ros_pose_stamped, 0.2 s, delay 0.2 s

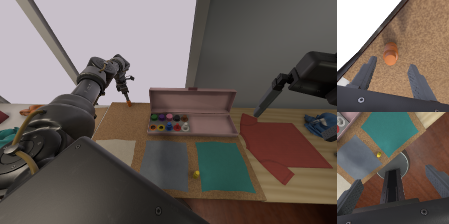R 371 -108 1280, 0 0 -100, 0 -100 0, 110. L 548 665 899, 0 0 -100, -52 -86 0, 56. Base. Head 30 47. Camera 119 41 1462, 59 34 -73, 50 -87 0
right_pose: {position: {x: 0.3708, y: -0.1084, z: 1.2802}, orientation: {x: -1.000, y: 0.000, z: -0.001, w: 0.001}}
right_gripper: {position: 0.1100}
left_pose: {position: {x: 0.5479, y: 0.6651, z: 0.8994}, orientation: {x: 0.963, y: -0.268, z: 0.000, w: 0.001}}
left_gripper: {position: 0.0558}
base: {forward: 0.0000, left: 0.0000, turn_left: 0.000}
head: {pan: 0.525, tilt: 0.819}

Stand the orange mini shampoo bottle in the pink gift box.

right_pose: {position: {x: 0.3710, y: -0.1089, z: 1.2796}, orientation: {x: -1.000, y: 0.000, z: 0.000, w: 0.001}}
left_pose: {position: {x: 0.5509, y: 0.6679, z: 0.8520}, orientation: {x: 0.963, y: -0.268, z: -0.001, w: -0.002}}
head: {pan: 0.524, tilt: 0.821}
